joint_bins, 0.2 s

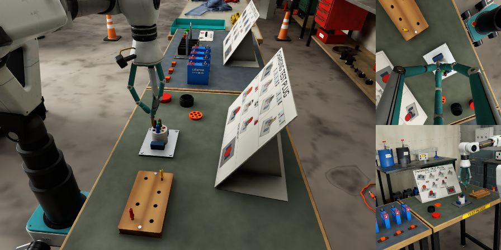R joints 120 36 -99 124 111 -84 -33, 468 -62 159, 0 -1 -100, -48 88 -1, 5, tips 0 -10 199, 8 4 199, -6 4 199. Torso joints 308. Base. Camera 626 -654 545, -7 80 -59, 100 9 0

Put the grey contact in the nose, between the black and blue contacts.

121 123 125 130 120 134 135 0 128 128 128 128 128 128 128 128 128 128 128 128 128
